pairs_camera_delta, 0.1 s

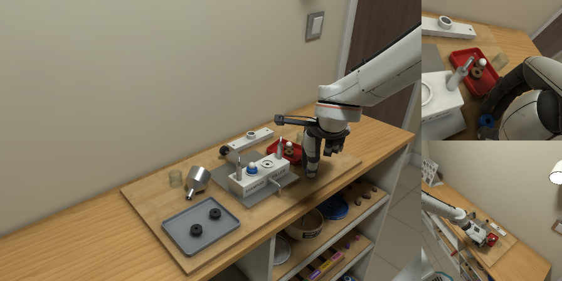R 273 73 887, 4 85 53, 23 -52 82, 20, tips 21 44 176, 34 85 178, 9 86 178, -14 57 87, -30 57 78. Base. Camera 577, -4 -85 -52

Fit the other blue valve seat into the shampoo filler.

position x=-1 y=-13 z=-8 rotation rx=+0.1 ry=-1.9 rz=-1.7 grip=-15 thumb thumb_x=+1 thumb_y=+7 thumb_z=-2 index index_x=-1 index_y=-4 index_z=-1 middle middle_x=+0 middle_y=-3 middle_z=-2 ring ring_x=+0 ring_y=+1 ring_z=-4 little little_x=+0 little_y=+1 little_z=-3
